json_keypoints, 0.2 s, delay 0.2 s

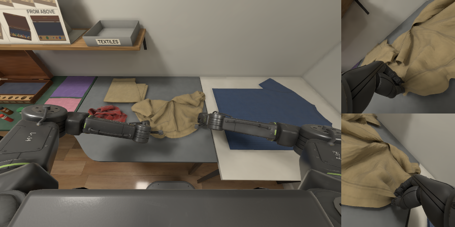R 482 -180 32, 0 0 -100, 100 7 0, 1, tips 13 33 105, 18 47 106, 6 45 107, -10 38 102, -23 40 92. L 430 127 32, 0 0 -100, -97 -23 0, 0, tips 12 -30 105, 18 -42 106, 3 -43 107, -11 -38 102, -23 -40 92. Base. Head 0 54. Camera 128 0 634, 58 0 -81, 0 -100 0
{"right": {"points": [482.4, -179.8, 152.0, 471.7, -180.3, 32.0, 492.3, -178.8, 32.0], "thumb": [13.2, 32.6, 105.1], "index": [18.2, 46.7, 105.8], "middle": [6.1, 44.9, 107.1], "ring": [-10.5, 38.1, 102.4], "little": [-23.2, 40.2, 91.8]}, "left": {"points": [430.2, 127.5, 152.1, 419.9, 125.2, 32.1, 439.5, 129.8, 32.0], "thumb": [11.7, -29.8, 105.0], "index": [18.4, -42.4, 105.6], "middle": [3.2, -42.7, 106.6], "ring": [-10.8, -38.1, 101.7], "little": [-22.8, -40.2, 92.0]}, "base": [0.0, 0.0, 0.000], "head": [0.001, 0.948]}

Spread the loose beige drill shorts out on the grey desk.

{"right": {"points": [479.2, -177.8, 209.4, 473.5, -178.0, 89.1, 493.5, -177.1, 89.8], "thumb": [17.6, 68.9, 83.9], "index": [16.0, 26.4, 95.8], "middle": [3.9, 31.0, 99.7], "ring": [-10.4, 38.8, 102.3], "little": [-23.3, 40.9, 91.7]}, "left": {"points": [434.3, 129.7, 209.6, 428.5, 129.4, 89.4, 448.3, 132.0, 90.1], "thumb": [17.2, -67.1, 84.7], "index": [14.8, -20.9, 94.4], "middle": [4.4, -30.9, 99.6], "ring": [-10.7, -38.8, 102.5], "little": [-22.7, -40.7, 91.6]}, "base": [-0.1, 0.1, 0.000]}
